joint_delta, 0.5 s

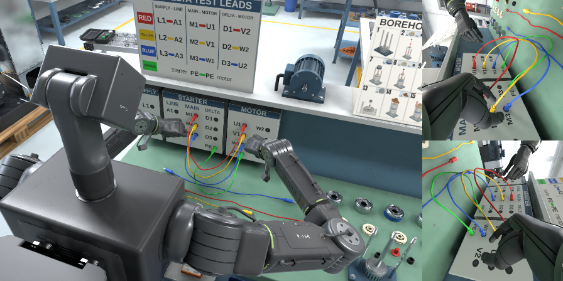R joints 48 51 -52 103 59 -40 -44, 611 -186 176, 68 -10 -73, 25 96 10, 11, tips 12 23 104, 13 56 105, 5 37 62, -9 34 55, -18 33 50. L joints 34 25 -29 104 41 -61 -52, 608 101 177, 68 9 -73, -24 97 -10, 12, tips 13 -22 104, 13 -57 105, 6 -36 62, -8 -34 56, -18 -33 50. Torso joints 801. Base. Camera -260 -311 889, 75 25 -61, 33 -94 2

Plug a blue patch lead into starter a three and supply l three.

R294502621547154485839501t500500500i500500500m500500500l499500500 L349432532548212532693501t500500500i500500500m500500500r500500499l500500499 B500500500
